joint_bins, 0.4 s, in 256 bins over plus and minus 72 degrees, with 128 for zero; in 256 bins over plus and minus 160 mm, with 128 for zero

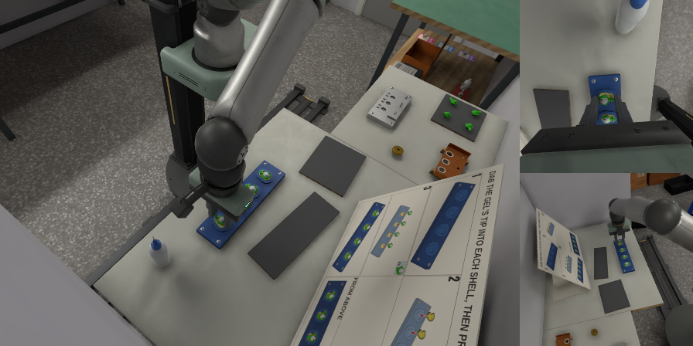R joints 13 50 -55 94 46 61 7, 401 -422 45, 0 0 -100, -100 -1 0, 29. Torso joints 463. Base. Camera 601 -662 636, -28 52 -81, 80 59 10

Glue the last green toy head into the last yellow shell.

129 129 129 129 129 126 126 52 128 128 128 128
